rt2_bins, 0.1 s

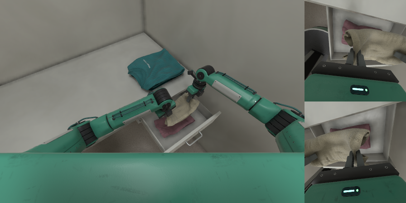R 577 -234 881, -12 17 -98, 54 -81 -21, 10. L 475 -84 881, 11 -17 -98, 54 -81 21, 10. Base. Head 0 57. Camera 126 -2 1567, 54 0 -84, 0 -100 0

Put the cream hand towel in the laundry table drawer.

0 128 128 121 128 128 129 243 128 128 121 128 128 129 241 128 128 128 128 128
